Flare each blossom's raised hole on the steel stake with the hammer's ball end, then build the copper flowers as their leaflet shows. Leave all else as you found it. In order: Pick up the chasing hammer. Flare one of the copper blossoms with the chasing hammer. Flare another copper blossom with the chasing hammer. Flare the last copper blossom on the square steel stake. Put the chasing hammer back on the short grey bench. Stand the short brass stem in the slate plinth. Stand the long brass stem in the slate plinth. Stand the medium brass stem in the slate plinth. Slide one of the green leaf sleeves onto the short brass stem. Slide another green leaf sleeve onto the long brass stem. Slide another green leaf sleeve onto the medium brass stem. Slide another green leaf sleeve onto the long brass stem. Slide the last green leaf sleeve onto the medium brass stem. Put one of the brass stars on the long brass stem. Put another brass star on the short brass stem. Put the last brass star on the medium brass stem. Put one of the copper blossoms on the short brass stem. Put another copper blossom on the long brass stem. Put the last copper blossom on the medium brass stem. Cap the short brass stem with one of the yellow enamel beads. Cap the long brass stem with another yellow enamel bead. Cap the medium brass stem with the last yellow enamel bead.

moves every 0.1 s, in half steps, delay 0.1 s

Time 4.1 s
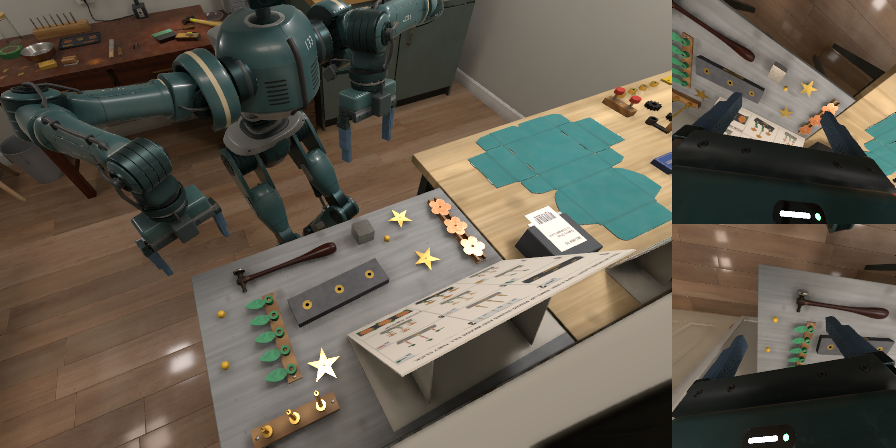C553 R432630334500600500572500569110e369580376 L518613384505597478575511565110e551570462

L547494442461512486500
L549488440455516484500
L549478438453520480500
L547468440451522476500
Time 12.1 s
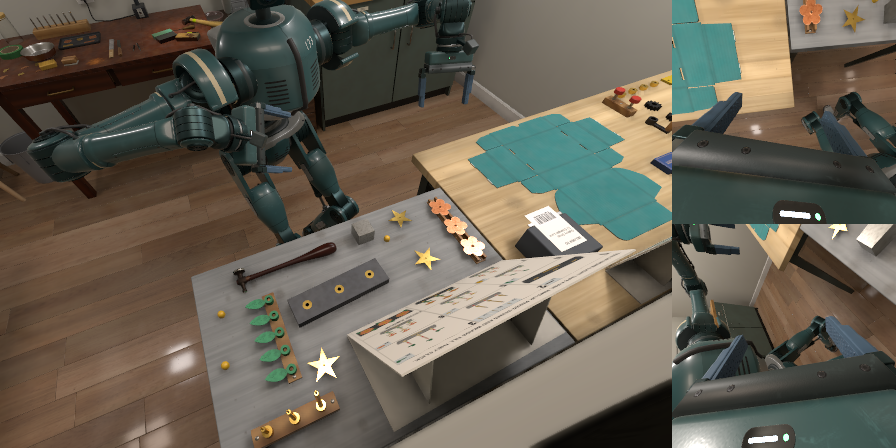C553 R470621398559565548498561421110e365603374 L572629450502594466400500493110e572602540

R476550459455492522500e515506487
R478540455457496520500e515502487
R480532455461498518500
R482524455465500516500
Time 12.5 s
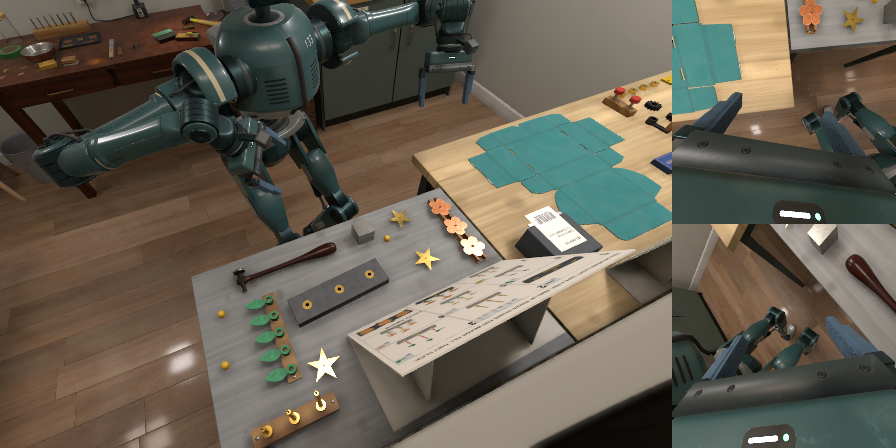C553 R465630388546585526494532405110e368604372 L572629450502594466400500493110e572601540

R484518455467502514500
R486512459471502513500
R488506465476502509500
R491504472480502507500
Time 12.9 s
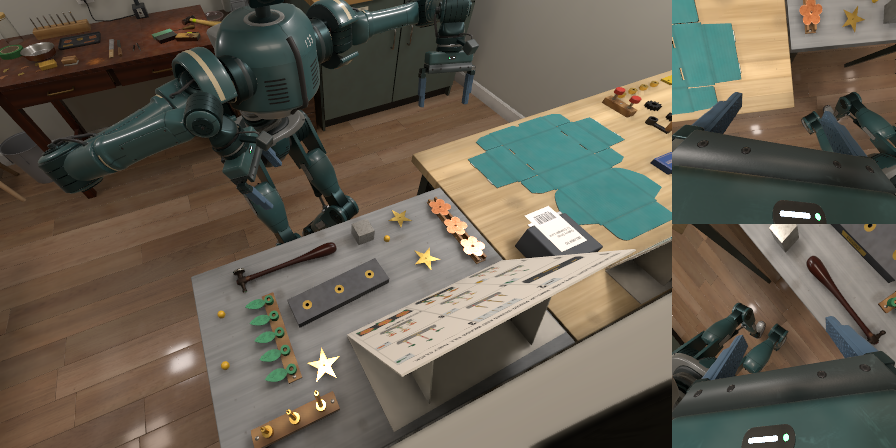C553 R462633379538592506491510401110e370605370 L572629450502594466400500493110e572601540

R493502478486504507500
R495502484490502506500
R496500490494502502500
R498500496
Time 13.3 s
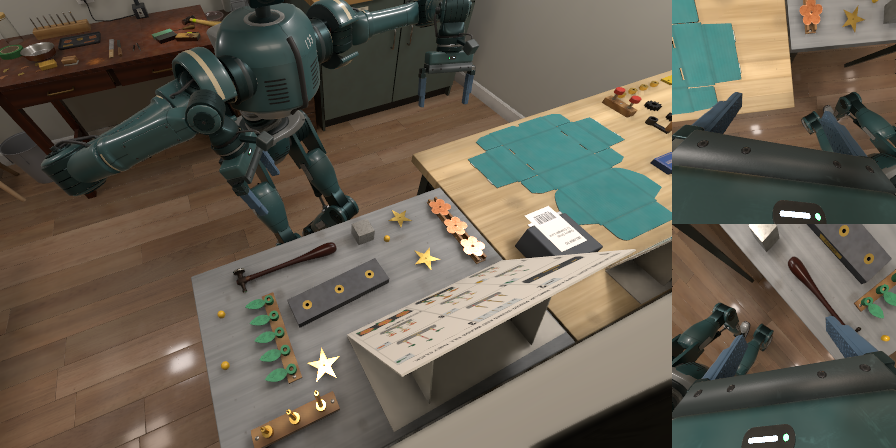C553 R461634375534594497489501401110e371606369 L572629450502594466400500493110e572601540

R500500498498500500500
Re500490500
Re498484502
hold
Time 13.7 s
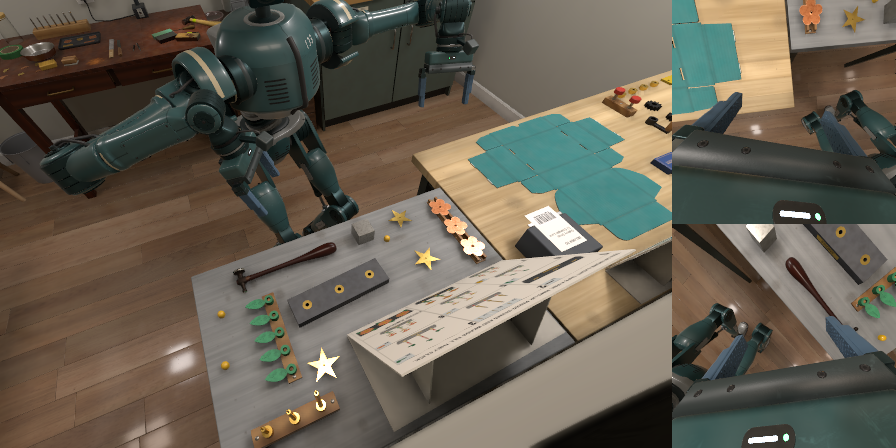C553 R461634375534594496489500401110e371605369 L572629450502594466400500493110e572601540

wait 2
B499498496
B498492486
B495484474
B493478463
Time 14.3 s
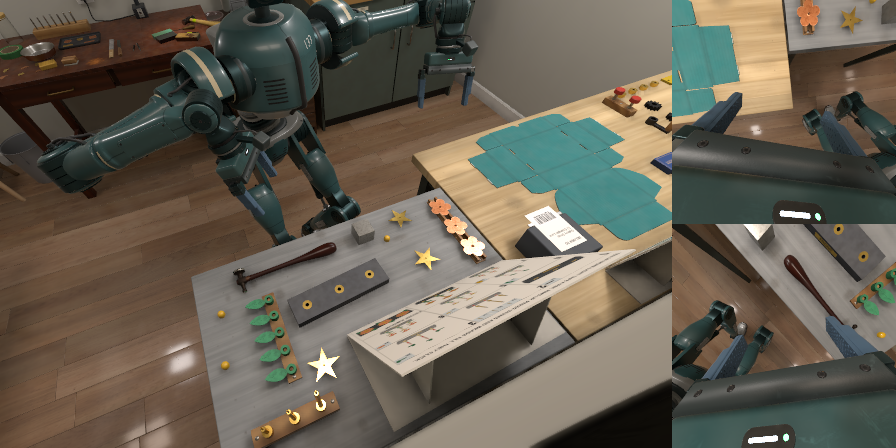C553 R456633374534594495486500401110e364605371 L569629446501594466400500496110e571601533

B491473455
B490470449
B490468446
B490469446
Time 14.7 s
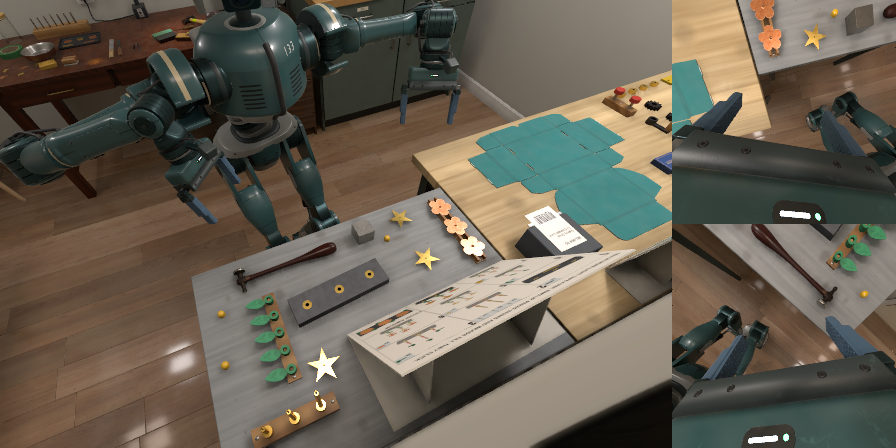C553 R429634369533594490472500404110e336605380 L551629424496594466401500511110e566601509

B490471450
B491474456
B493479464
B495485474
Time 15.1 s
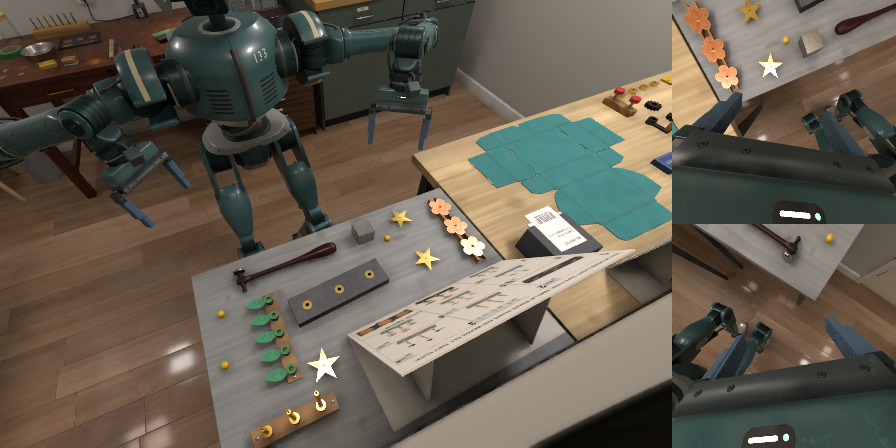C553 R404634368532594486460500409110e316605389 L532629406492594467403500524110e559601491

B498492486
hold
hold
hold
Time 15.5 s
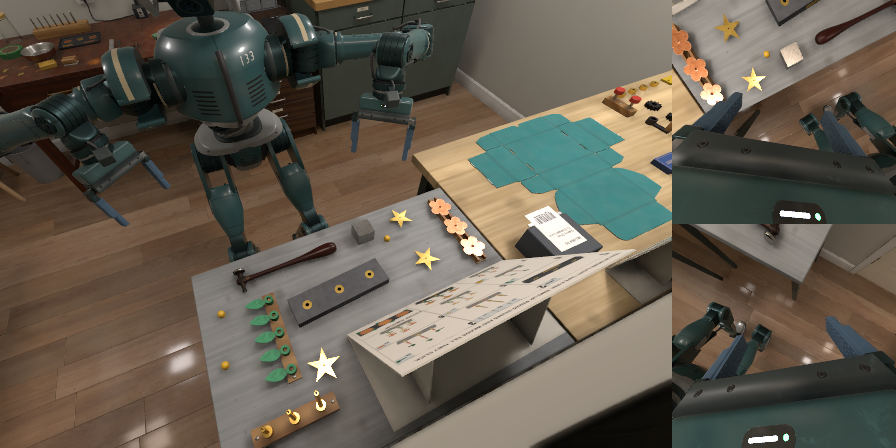C553 R394634368531594484455500411110e308605394 L524629400490594468404500529110e556601484

hold
hold
hold
hold
R500510500e500510500 L500510500e500510500
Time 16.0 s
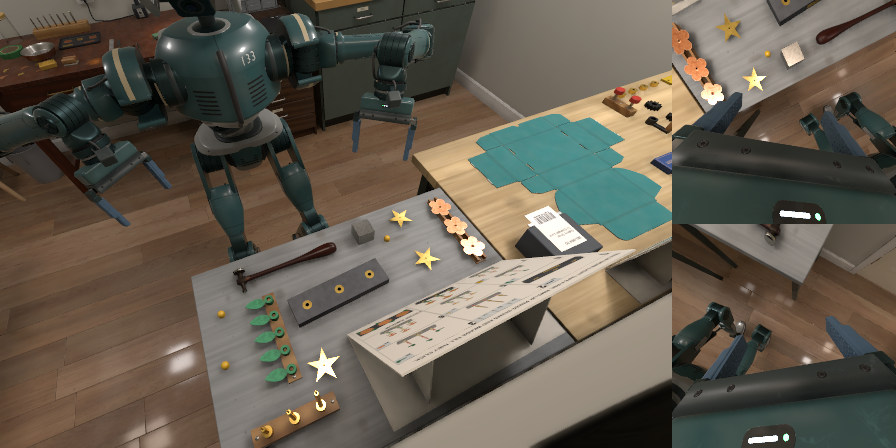C553 R394634368531594484455500411110e308605394 L524629400490594468404500528110e556601484

R500526500e500526500 L500526500e500526500
R500538500e500538500 L500538500e500538500
R500536500e500538500 L500536500e500538500
R500524500e500528500 L500524500e500526500
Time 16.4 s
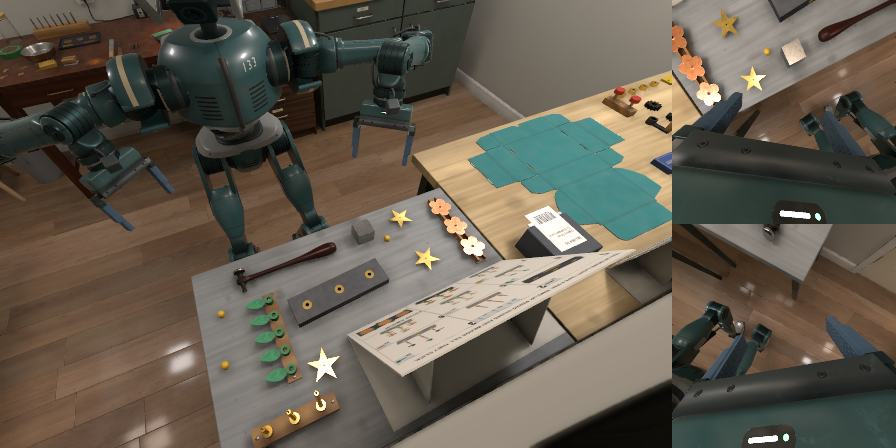C553 R394640368531594484455500411110e308612394 L524635400490594468404500529110e556608484

R500510500
hold
R500500500
L500502500
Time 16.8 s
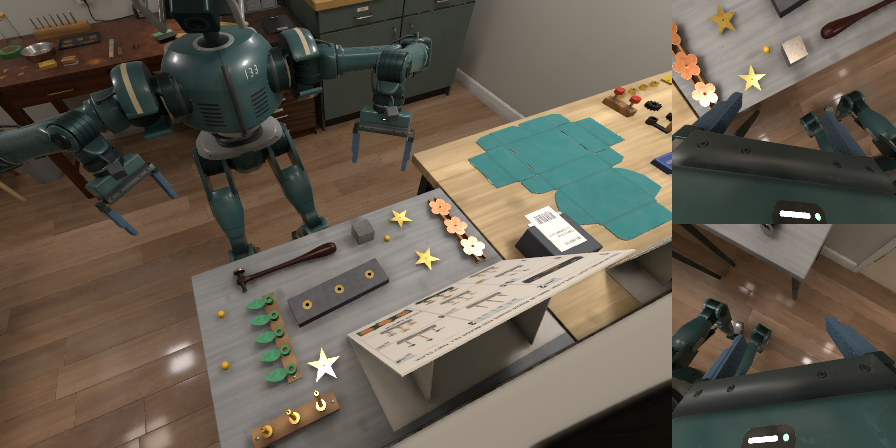C553 R394642368531594484455500411110e308614394 L524637400490594468404500529110e556609484

hold
L498498498500500500460
L490492494500500500460
L475488481500504498460
L452492462502510494460
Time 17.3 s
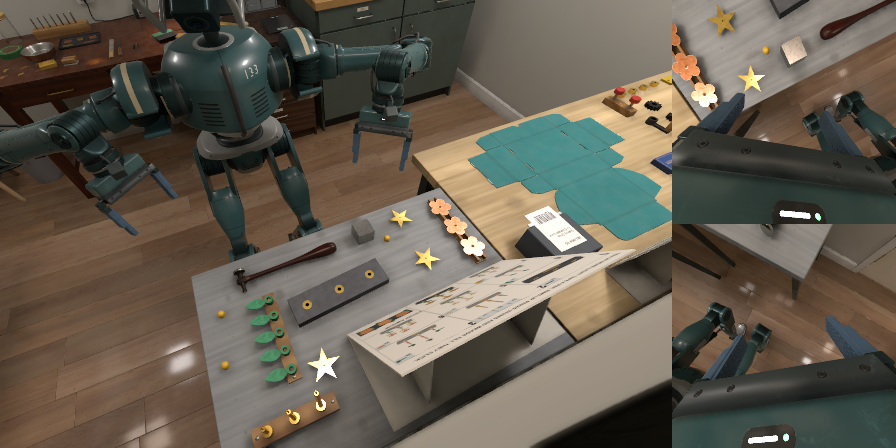C553 R394642368531594484455500411110e308614394 L523636399490594468404500529095e556609480

L429502445504518490460
L411516434505528486464
L403524427507534484500
L401528427507536484500
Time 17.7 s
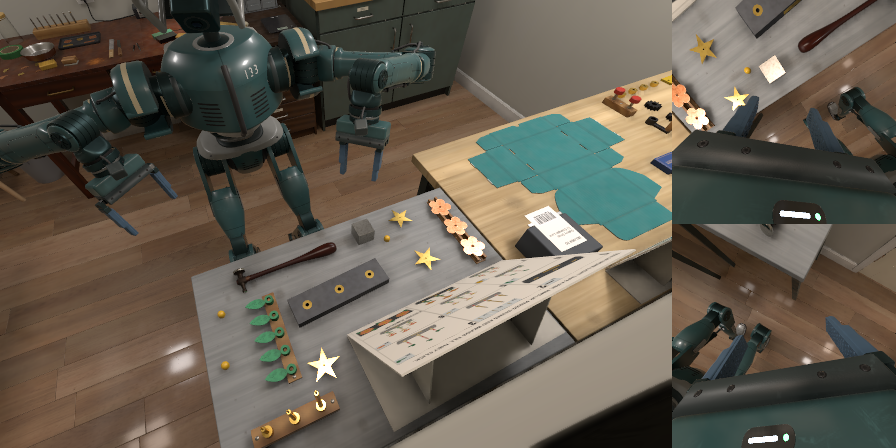C553 R394642368531594484455500411110e308614394 L506637386493596472411507545059e551607455

L401530427507536484500e441488381
L403534427509538484500
L403536425509538484500
L405538428509538486500
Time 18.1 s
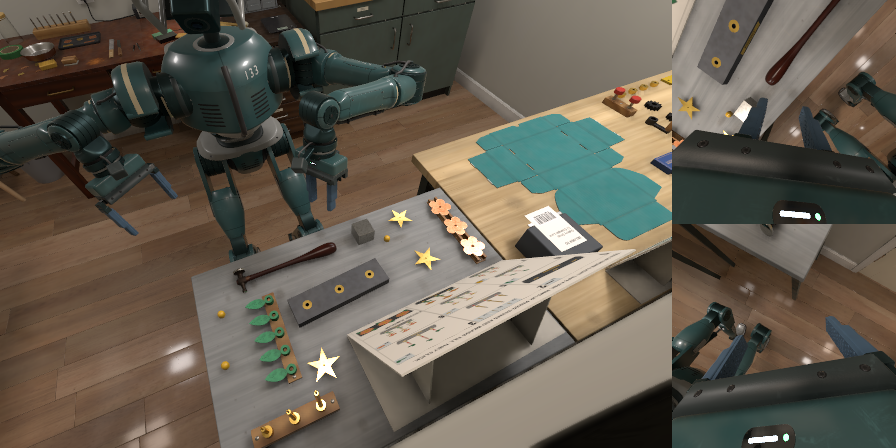C553 R394642368531594484455500411110e308614394 L487643372498598479426512566045e540606435

L405540430509538488500
L407544428509538488500
L411546430509536488500
L421548438506528492500
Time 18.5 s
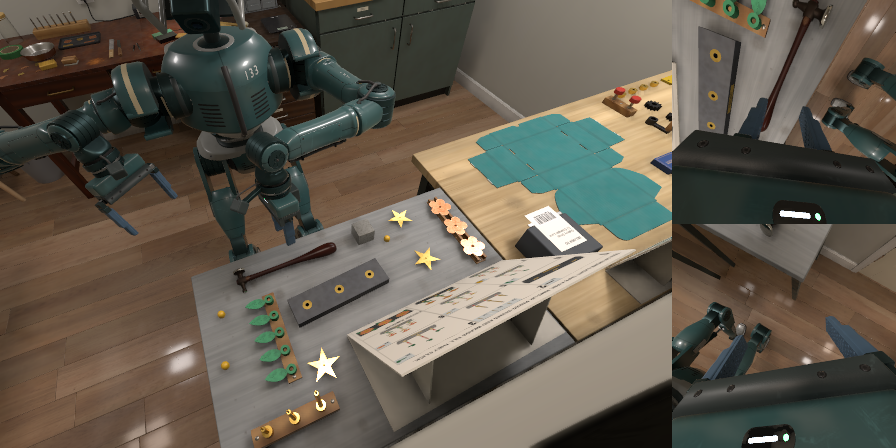C553 R394642368531594484455500411110e308614394 L466652356503599487449513585045e519607415

L438544451504518496500
L463534468
L483524483498502500500
L494514492
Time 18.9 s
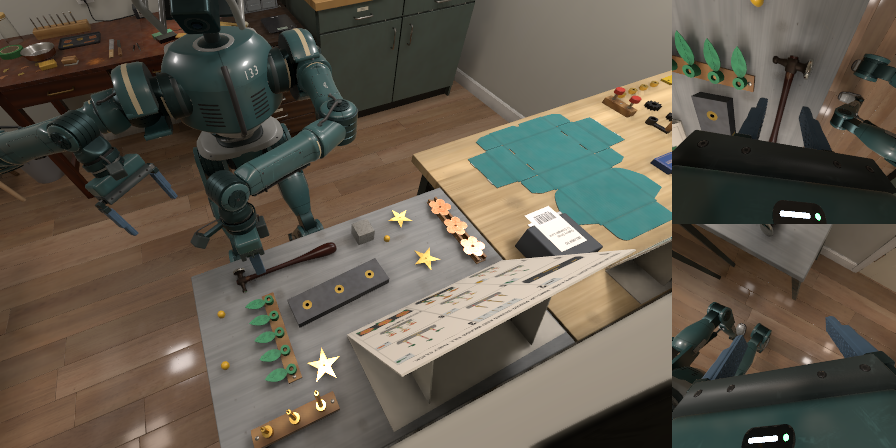C553 R394642368531594484455500411110e308614394 L452661346506599491463511592045e500610407

hold
L502500498500500500500
L502500498
hold
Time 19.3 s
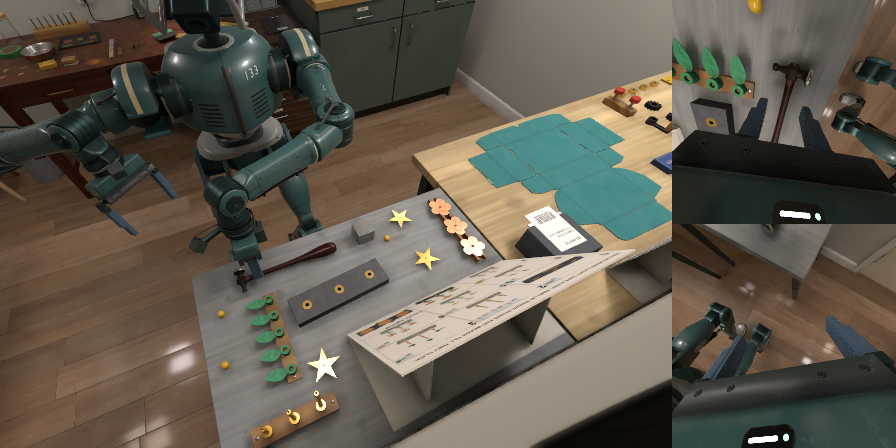C553 R394642368531594484455500411110e308614394 L451663345505599490463511592045e498611406

hold
L502508502500500500477
L506518502
L508534500
